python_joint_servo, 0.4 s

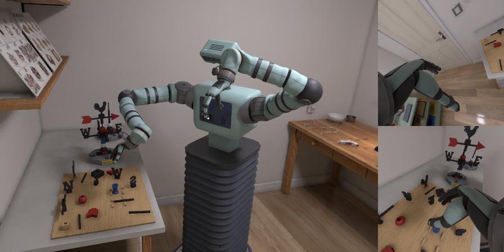R joints 81 51 -85 102 114 -141 -105, 511 -264 185, 57 -19 -80, -47 -87 -13, 47, tips 12 9 104, 17 69 106, 4 69 105. L joints 116 81 -68 116 130 -109 98, 423 201 501, -1 0 -100, -100 0 1, 81, tips 13 10 103, 18 -89 104, 3 -90 105. Torso joints 299. Base. Camera 1261 746 807, -74 -57 -34, -62 78 4
right.servo_j([1.407, 0.889, -1.490, 1.781, 1.986, -2.465, -1.826])
right.gripper.move(0.047)
right.move_thumb(0.012, 0.009, 0.104)
right.move_index(0.017, 0.069, 0.106)
right.move_middle(0.004, 0.069, 0.105)
left.servo_j([2.032, 1.411, -1.195, 2.026, 2.270, -1.900, 1.712])
left.gripper.move(0.081)
left.move_thumb(0.013, 0.010, 0.103)
left.move_index(0.018, -0.089, 0.104)
left.move_middle(0.003, -0.090, 0.105)
torso.move(0.299)
base.move(0.000, 0.000, 0.000)

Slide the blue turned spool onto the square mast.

right.servo_j([1.397, 0.871, -1.497, 1.762, 1.977, -2.468, -1.840])
right.gripper.move(0.045)
right.move_thumb(0.012, 0.011, 0.104)
right.move_index(0.017, 0.068, 0.106)
right.move_middle(0.004, 0.068, 0.105)
left.servo_j([2.032, 1.412, -1.195, 2.027, 2.270, -1.899, 1.711])
